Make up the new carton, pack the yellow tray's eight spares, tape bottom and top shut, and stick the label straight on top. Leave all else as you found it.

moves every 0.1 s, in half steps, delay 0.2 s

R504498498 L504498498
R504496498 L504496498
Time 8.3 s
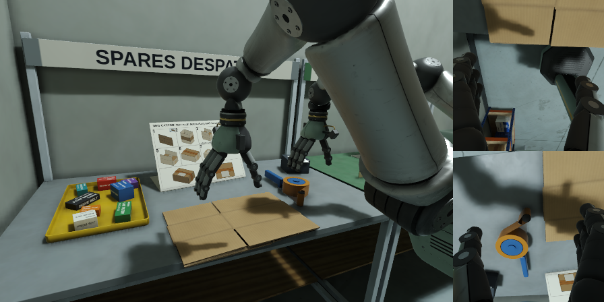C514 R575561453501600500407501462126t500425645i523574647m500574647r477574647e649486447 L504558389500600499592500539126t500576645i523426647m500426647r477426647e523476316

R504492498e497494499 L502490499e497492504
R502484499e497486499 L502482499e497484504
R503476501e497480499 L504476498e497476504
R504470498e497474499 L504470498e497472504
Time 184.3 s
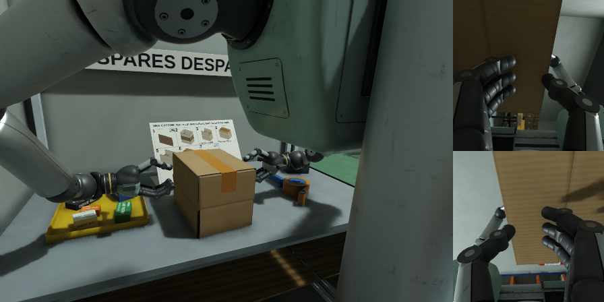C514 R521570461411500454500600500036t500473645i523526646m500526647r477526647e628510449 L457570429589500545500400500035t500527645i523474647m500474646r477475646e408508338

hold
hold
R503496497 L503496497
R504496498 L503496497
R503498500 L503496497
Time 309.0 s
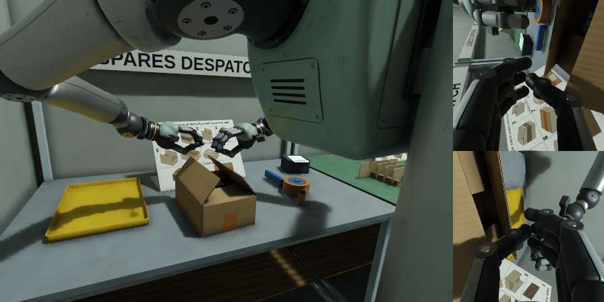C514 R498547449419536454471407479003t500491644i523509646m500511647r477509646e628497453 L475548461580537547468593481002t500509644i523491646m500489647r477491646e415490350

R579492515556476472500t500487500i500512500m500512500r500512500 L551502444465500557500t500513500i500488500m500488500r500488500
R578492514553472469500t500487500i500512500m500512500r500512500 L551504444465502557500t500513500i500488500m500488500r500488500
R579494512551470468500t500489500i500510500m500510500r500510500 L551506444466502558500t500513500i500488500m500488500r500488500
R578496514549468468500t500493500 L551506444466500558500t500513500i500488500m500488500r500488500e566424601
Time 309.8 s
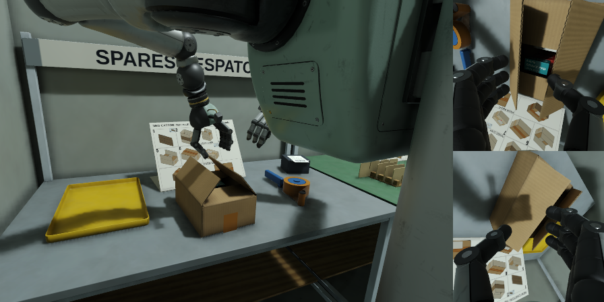C514 R533545457463590479469467411047t500467645i523532647m500532647r477532647e631470456 L495550436519597511415522452060t500539645i523462646m500462647r477462647e434458380

Lt500513500i500488500m500488500r500488500
Li500491500m500491500r500491500
hold
L500498497500500500500
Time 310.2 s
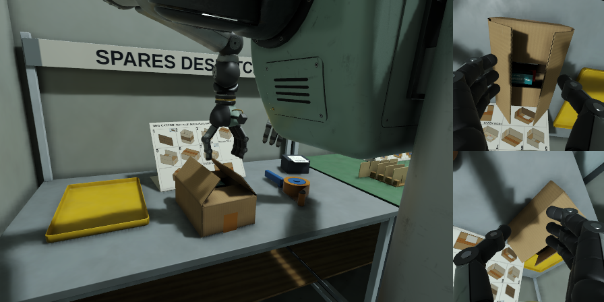C514 R542544459477596487478482404048t500467645i523532647m500532647r477532647e629466457 L499550431500600500413500451088t500553645i523448647m500448647r477448647e444452388

L504498498
R504500495
hold
hold
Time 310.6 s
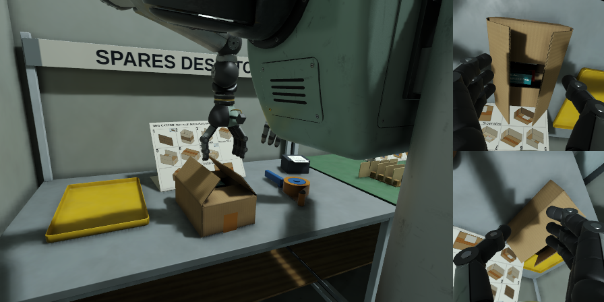C514 R541544459478597487478482404048t500467645i523532647m500532647r477532647e629466457 L499550431500600500413500450095t500557645i523445647m500445647r477445647e445452388

hold
R497496495 L498498496
R498486496e496482502 L501488496e502492501
R500470497e496466502 L500470497e502474501
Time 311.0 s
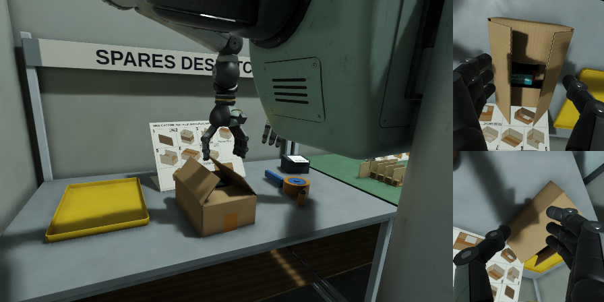C514 R541544459478597487478482404048t500467645i523532647m500532647r477532647e629466457 L499550431500600500413500451095t500557645i523445647m500444647r477445647e445452388

R500456497e496458502 L500456497e500460500
R500450497e496456502 L500448497e500456500
R498450496e496456502 L498450496e500456500
R498456496e496458502 L498458496e502460501
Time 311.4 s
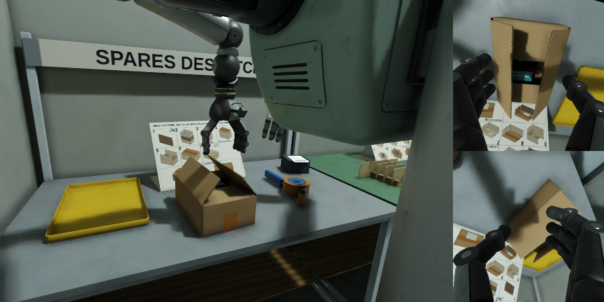C514 R541537459478597487478482404048t500467645i523532647m500532647r477532647e629458457 L499543431500600500413500451095t500557645i523445647m500444647r477445647e445444388

R500470497e496466502 L500472497e502470504
L500488497
hold
hold
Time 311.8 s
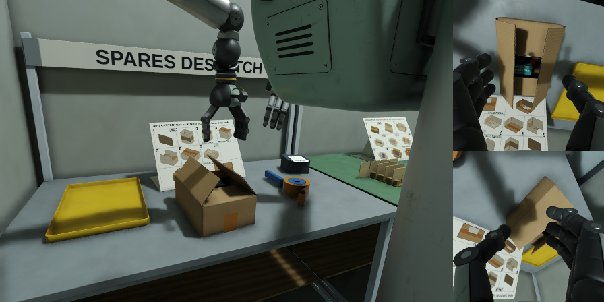C514 R541529459478597487478482404048t500467645i523532647m500532647r477532647e629451457 L499535431500600500413500450095t500557645i523445647m500444647r477445647e445437388

hold
hold
R510524525500514494500e487494502
R521554555499528489500e482500506
